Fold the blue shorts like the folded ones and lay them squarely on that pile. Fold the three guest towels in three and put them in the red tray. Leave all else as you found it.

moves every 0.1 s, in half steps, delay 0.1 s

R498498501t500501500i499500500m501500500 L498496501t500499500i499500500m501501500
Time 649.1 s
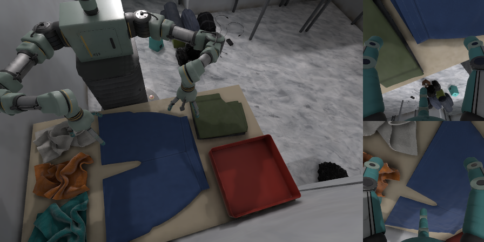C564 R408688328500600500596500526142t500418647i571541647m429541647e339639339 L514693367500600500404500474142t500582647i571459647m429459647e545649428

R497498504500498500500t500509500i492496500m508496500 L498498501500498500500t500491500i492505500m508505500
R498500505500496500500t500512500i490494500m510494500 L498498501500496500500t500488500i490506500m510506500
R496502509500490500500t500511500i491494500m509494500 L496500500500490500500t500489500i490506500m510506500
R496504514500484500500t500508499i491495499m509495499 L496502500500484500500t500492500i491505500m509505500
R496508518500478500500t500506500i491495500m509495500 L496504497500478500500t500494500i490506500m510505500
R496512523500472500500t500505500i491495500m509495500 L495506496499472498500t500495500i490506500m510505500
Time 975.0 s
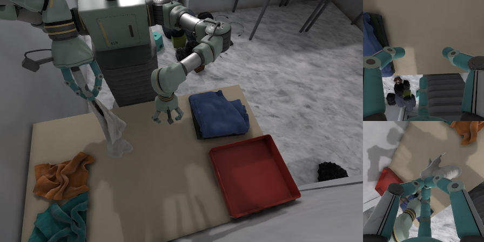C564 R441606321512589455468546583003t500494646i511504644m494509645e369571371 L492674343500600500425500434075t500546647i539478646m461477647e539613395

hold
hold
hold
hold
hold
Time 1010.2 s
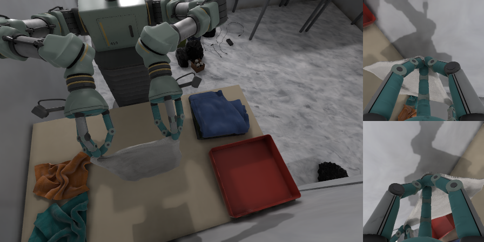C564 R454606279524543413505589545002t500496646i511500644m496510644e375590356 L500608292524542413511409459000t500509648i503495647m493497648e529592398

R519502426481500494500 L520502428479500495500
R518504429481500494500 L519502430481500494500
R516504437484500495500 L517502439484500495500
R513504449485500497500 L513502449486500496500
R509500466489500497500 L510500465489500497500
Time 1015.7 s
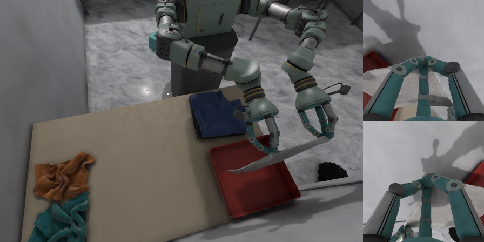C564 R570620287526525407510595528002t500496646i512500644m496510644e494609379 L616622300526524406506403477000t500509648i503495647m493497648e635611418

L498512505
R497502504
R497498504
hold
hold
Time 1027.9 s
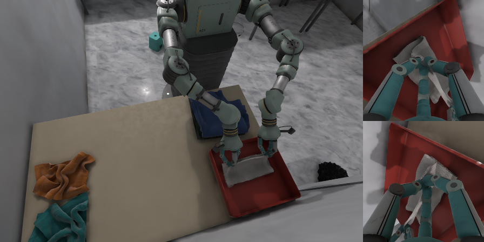C564 R566699295518573434498567574001t500496645i511500644m497510644e500638375 L612701308519573434520432430000t500509648i503495647m493497649e628639410

R495526523514500504500 L493520524514500504500
R495524523514500504500 L495520523514500504500
R494524522514500504500 L494520522514500504500
R494522519514500504500 L494518519513500502500
R495518516511500503500 L495516516511500503500
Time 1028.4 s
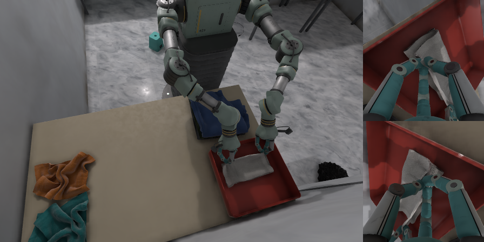C564 R565706300516580442496559581001t500496645i511500644m497510644e501640375 L611706313516580442522440423000t500509648i503495647m493497649e628639410

R496512514 L498510513
R496506509503500501500 L499506510505500502500
R497502506
hold
hold
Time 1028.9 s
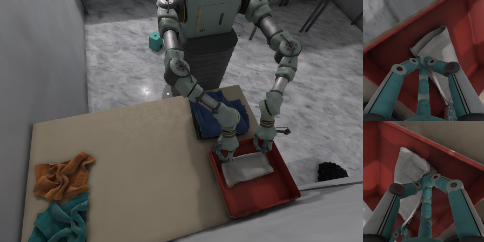C564 R565709302515583446495555583001t500497645i511500644m497510644e501641375 L610709315515583446522444420000t500509648i503495647m493497649e627640410

hold
hold
hold
R500496500 L501496502
L502496499
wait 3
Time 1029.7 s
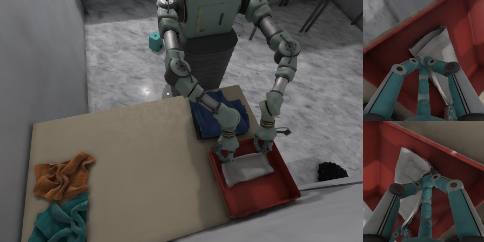C564 R565709301515583446495555583001t500497645i511500644m497510644e502641376 L611709314515583447522444420000t500509648i503495647m493497649e626641410

Rt500523484 Li469521469
Rt500515489i479494486m515483486 L498496505t500479486i477516479m527515477
R498496505503500501500t500496497i494503497m499492497 Lt500497495i498504493m506503492
Rt500482501i507511502m485500502 L498496505t500512499i515494499m489493498
R499496507t500480502i509513503m482502503 L498496505t500515500i519492500m486491499
R499496507t500481503i511515504m481504504 L498496508501500502500t500516500i520492501m484490500
R499494507503498501500t500492501i507506502m491504502 L498496508503500501500t500508500i510495501m491495500
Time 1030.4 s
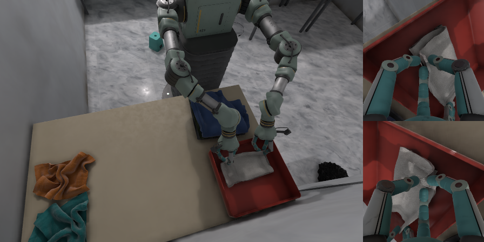C564 R565709302515583447495554584023t500479646i517509645m484510645e502641376 L610708314515583447522444420022t500521647i515491646m484491646e627640410

R499494507t500499500i502502501m498502501 Lt500502500i503499501m497498500
R499494507503500501500i500499500 L497496506t500498500
R499496507503500501500 L497496506
R499496507 L497496506501500502500t500499500i499500500
hold
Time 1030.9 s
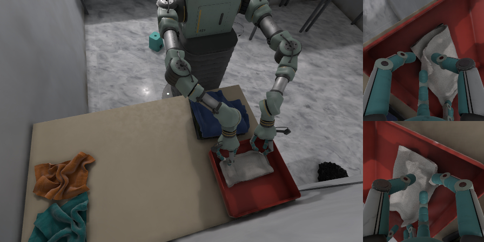C564 R565708302515585449494553585033t500476647i521513647m479512647e502640376 L610708315515584448523446419033t500524646i521488647m479487646e627640410

R498496505i499499500 L498496505
L498496505502500499500
R498496505
hold
hold
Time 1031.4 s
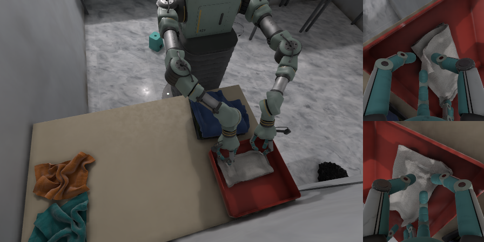C564 R565708303515585449494552585032t500476647i521512647m479512647e502640376 L610708315515585449523447419033t500524646i521488647m479487646e627640410

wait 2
R497490504 L498488505
R497480506501500502500 L499478507
R494460510 L500458512
R494442515 L497442515
R490424519 L498426522e516450509
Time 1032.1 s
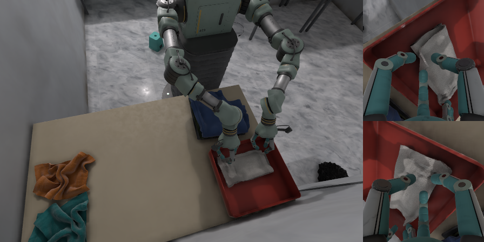C564 R564704304514585449494552585032t500476647i521512647m479512647e501638375 L610704316515585449523447419033t500524646i521488647m479487646e628637410

R488418525e479442500 L496418527e517442511
R485416531 L496416534498500501500
R485416535497500499500 L492416541
R482420542 L494420547498500501500
R482420546497500499500 L493420549
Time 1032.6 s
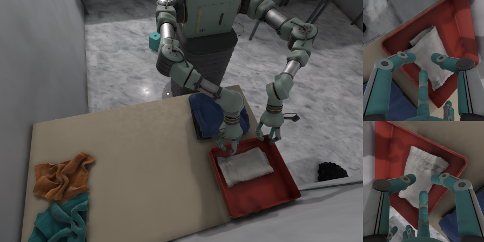C564 R562688308514585449494552585032t500476647i521512647m479512647e494625375 L609688322514584448523446419033t500524646i521488647m479487646e634624414

R478422551 L491422555497500499500
R478424555497500499500 L490426558
R478432555 L490434560
R479442553 L489444556
R484458541 L493458545500500500500
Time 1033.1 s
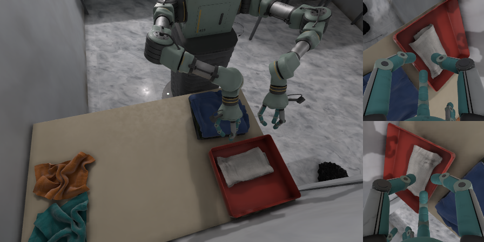C564 R557671320515583447494555584032t500476647i521512647m479512647e484612378 L607671335515583446522444420033t500524646i521488647m479487646e641611421

R488474529500500500500 L494472531
R495486516 L498484517
hold
L499496503
hold
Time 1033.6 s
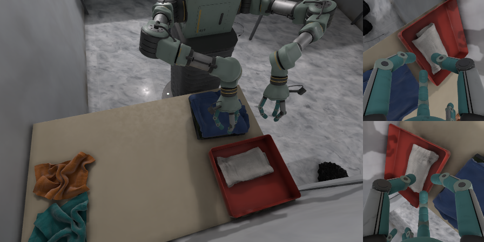C564 R556666325515583447494555584032t500476647i521512647m479512647e480607379 L606666340515583446523444420033t500524646i521488647m479487646e643606424

hold
hold
hold
L498498501
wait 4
B500495500
B500487500
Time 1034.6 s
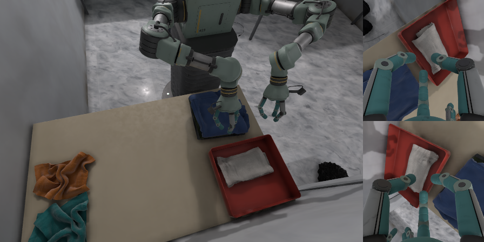C564 R556666325515583447494555584032t500476647i521512647m479512647e480607379 L606666339515583446522444420033t500524646i521488647m479487646e643606424

B500478500
L488496500499500498500 B500470500
B500462499
B500454499
B500448499
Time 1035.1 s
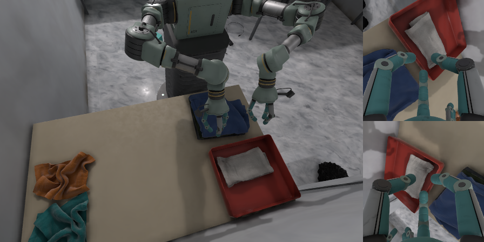C564 R541666321515583447494555584032t500476647i521512647m479512647e468607376 L591666335515583446522444420033t500524646i521488647m479487646e631606420

B500442500
B500438500
B500434499
B500432499
B500431499
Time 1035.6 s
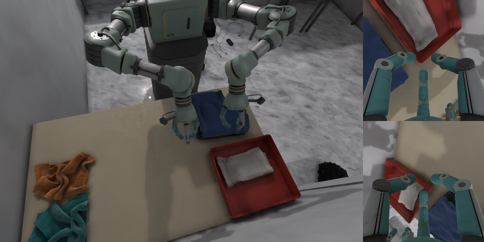C564 R509666312514583447495555584032t500476647i521512647m479512647e438607368 L560666326514583446522444420033t500524646i521488647m479487646e601606412

B500431499
B500432499
B500435499
B500439499
B500443500
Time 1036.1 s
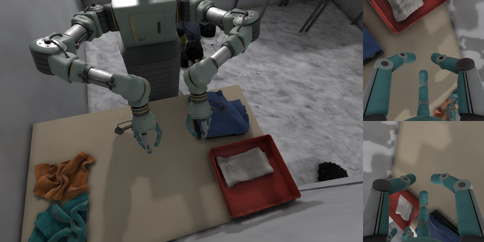C564 R473666303515583447495555584032t500476647i521512647m479512647e402607358 L524666317515583446522444420033t500524646i521488647m479487646e565606402

B500449500
B500456500
B500463499
B500471499
B500480500
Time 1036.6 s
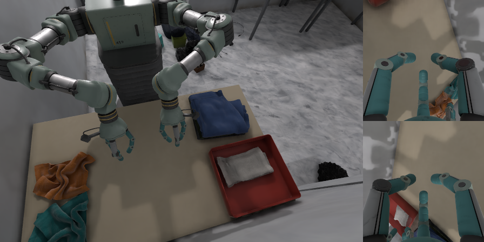C564 R449666296515583447495555584032t500476647i521512647m479512647e377607352 L500666310515583446522444420033t500524646i521488647m479487646e540606395

B500489500
hold
hold
hold
hold
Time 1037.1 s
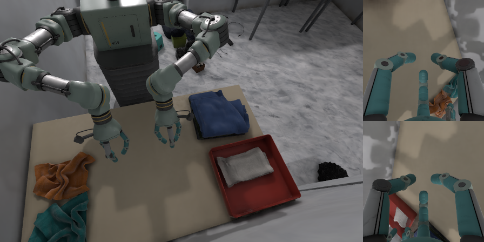C564 R446666295514583446495555584032t500476647i521512647m479512647e372607350 L497666309514583446522444420033t500524646i521488647m479487646e535606394

hold
hold
hold
hold
hold
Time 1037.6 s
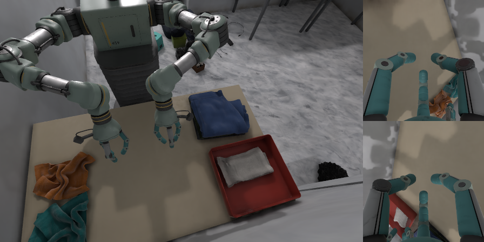C564 R446666295514583446495555584032t500476647i521512647m479512647e371607350 L496666309514583446522444420033t500524646i521488647m479487646e534606394

R499498503500498500500t500493500i507504500m494503500 Lt500508500i507496500m494497500
R495498503499492503500t500491500i508505500m492504500 L498496505501500502500t500509500m493496500
R490498503500486504500m493504500 L499496507502502504500i507496500
R486500503500478509500 L499494510501502506500
R483500502500470512500 L500494512503504510500
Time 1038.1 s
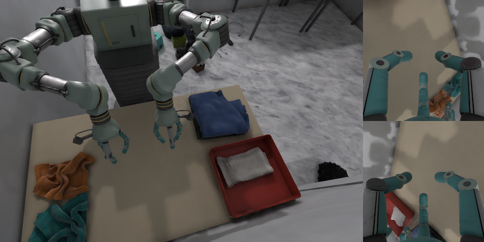C564 R445666295516584447490554583048t500467647i528516647m472516647e370607350 L496666310513583446522445420048t500533647i528484647m473484646e535606394

R479502503500464513500 L498492513504504511500
R477502503500460513500 L499492514504504511500
R475502504501456515500 L499492514504504511500
R474502503500456516500 L497492515505504513500
R474500503500456516500 L500492516505504513500
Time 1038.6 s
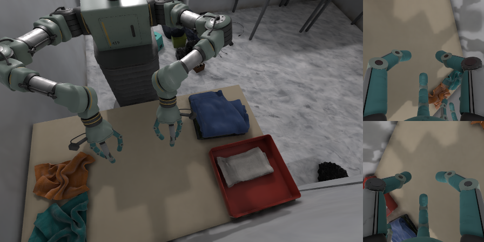C564 R440667296521586453460551576050t500467647i528517647m471517647e364608351 L496665312504586449524449417050t500533647i529483647m472484646e539607396

R476500502500456516500 L499492514505504513500
R476500502500456516500 L500494516505504513500
R476502502500456516500 L499492514505504513500
R474502503500458516500 L499492514503504514500
R477502503501458515500 L497492515504506511500
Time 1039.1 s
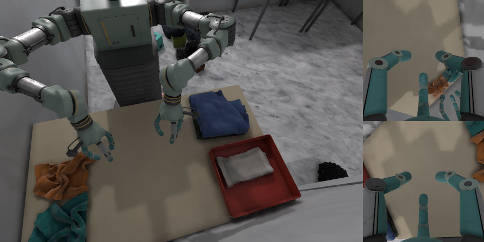C564 R435668296525589461431544557050t500467647i528517647m471517647e359608352 L495664315494588452527455415050t500533647i529483647m472484646e543609399

R475502504501456515500 L500492516504504511500
R476504502500456516500 L498492517505504513500
R474504503500456516500 L500494516505504513500
R477502503501456518500 L499494514505504513500
R477500503501456518500 L499492514505506513500
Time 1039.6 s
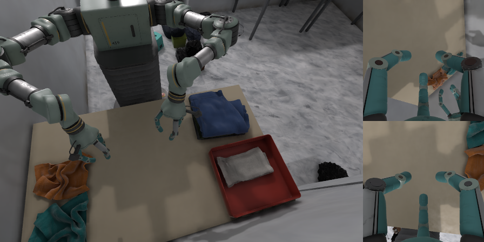C564 R430670296525592470411534530050t500467647i528517647m471517647e356609353 L495663318483588455528461412050t500533647i529483647m472484646e546612401

R477502503500456516500 L499492514505504513500
R477502503500456516500 L499492514504504511500
R476502502501456515500 L499492514504504511500
R476502502500456516500 L497492515505504513500
R477502503500456516500 L499492514503504514500
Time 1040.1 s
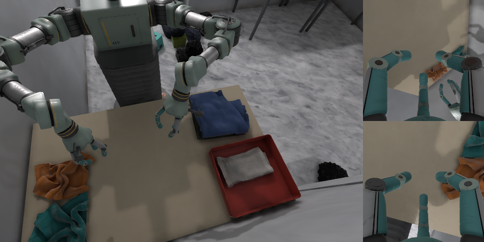C564 R424671297522595479403522498050t500467647i528517647m471517647e356608353 L494662321474588459528467410050t500533647i529483647m472484646e549614403

R477502503500456516500 L500492516503504514500
R477502503500456516500 L500494516505504513500
R477502503500458516500 L499492514505506513500
R477502503500458516500 L499494514505504513500
R477500503501456518500 L499494514504504511500
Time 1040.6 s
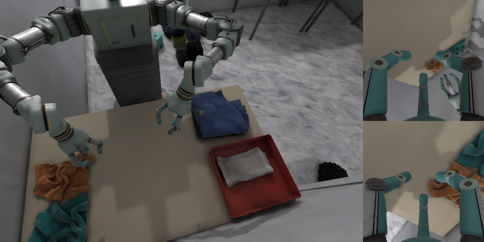C564 R419672297516598485407510466050t500467647i528517647m471517647e357607353 L494660324463585464528473408050t500533647i529483647m472484646e552617405

R477502503501456518500 L497492515504504511500
R477502503501456515500 L497492515504506511500
R477502503501458515500 L499492514505504513500
R479502503501460515500 L499494514505504513500
R481502503500464513500 L498494513504504511500
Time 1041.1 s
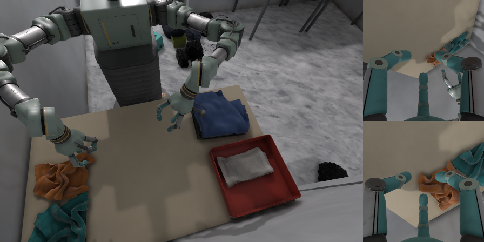C564 R414673297509599490421501439050t500467647i528517647m471517647e359606353 L493659327455583468527478406050t500533647i529483647m472484646e554619407

R483500502500470512500 L498494513503504510500
R488500502499478507500
R490498503498486505500
L498498505501500502500
R497498504
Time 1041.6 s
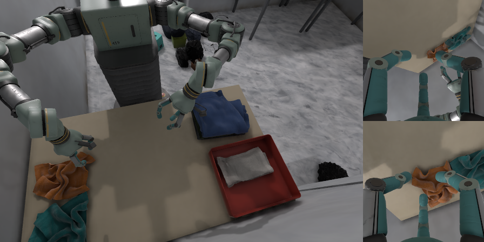C564 R411674298503600491436495423050t500467647i528517647m471517647e360605353 L493659328449581470527482405050t500533647i529483647m472484646e555621408

L499498503
hold
hold
R497498504500502500500
R493502504502506499500
R489506506503512501500
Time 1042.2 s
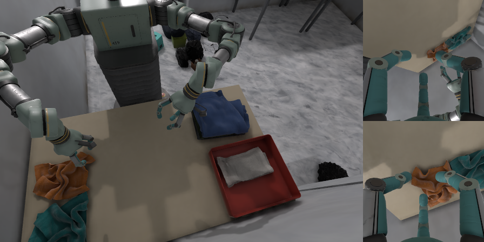C564 R411674298502600491436495423050t500467647i528517647m471517647e360605353 L493659329448581471527483405050t500533647i529483647m472484646e556621408

R483512507503518501500
R479520507503526501500
R473528510504532500500
R473536510504536500500
R472540511504538500500
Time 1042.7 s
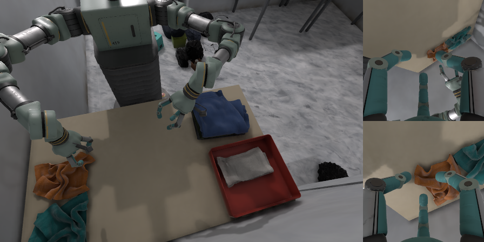C564 R407677299501600493425496434050t500467647i528517647m471517647e357607353 L493659329448581471527483405050t500533647i529483647m472484646e556621408

R473544510504538500500
R475546509504538498500
R477550508504538498500
R477552508504538500500
R478556510504538500500
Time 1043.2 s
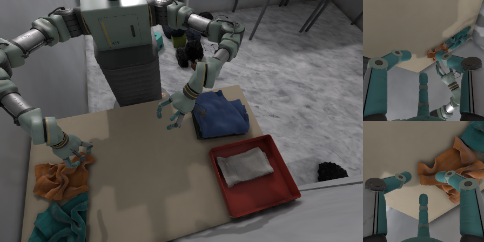C564 R402688300500600497409499458050t500467647i528517647m471517647e353613352 L493659329448581471527483405050t500533647i529483647m472484646e555621408

R480558509504536500500
R480560509504536500500e501534493
R481562506502532499500
R483566507502528499500
R485570506500524500500
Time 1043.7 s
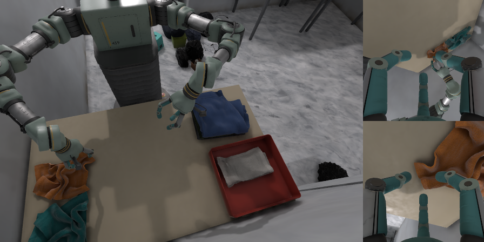C564 R397702302500600500401500485050t500467647i528517647m471517647e351620351 L493659328449581471527483405050t500533647i529483647m472484646e555621408

R488564507500520500500
R489556506500516500500
R494540506500510500500
R496526502498506501500
R499510503498504501500
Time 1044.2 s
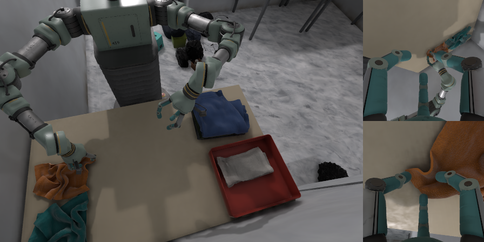C564 R394716303500600501400500500050t500467647i528517647m471517647e350628351 L493659328449581471527483405050t500533647i529483647m472484646e556621408

R499502503
hold
hold
R499500503
R499502503
R499504503
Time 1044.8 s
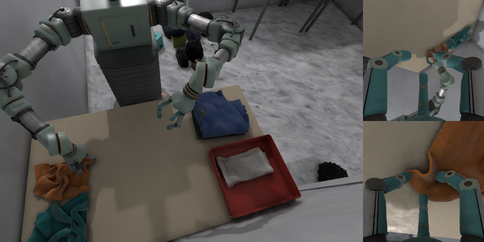C564 R394718303500600500400500502050t500467647i528517647m471517647e351629350 L493659329449581471527483405050t500533647i529483647m472484646e556621408

R501506502
R501506502
R501506502
R499506503
R499506503
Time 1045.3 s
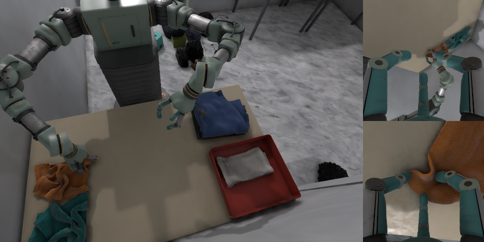C564 R394719302500600500400500502050t500467647i528517647m471517647e351630350 L493659329449581471527483405050t500533647i529483647m472484646e556621408

hold
hold
R499494503500504500500t500504499i496497499m505497499
R500490504500510500500t500513496i485490494m516491494
R504478507501520497500t500521492i474485488m526485488
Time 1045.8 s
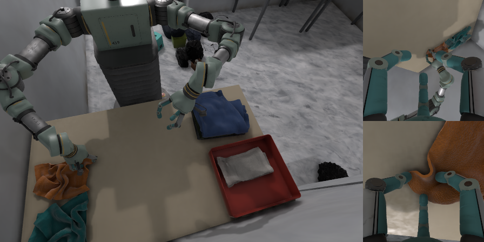C564 R394719302499600500400499503046t500469646i527516646m473516646e351631350 L493659329448581471527483405050t500533647i529483647m472484646e555621408

R505468509501528497500t500521492i475485487m525485487
R507468510499536498500t500511497i487493495m513492495
R509480513500538500500t500485507i518510509m482510509
R509492513500538500500
R507498510500526500500
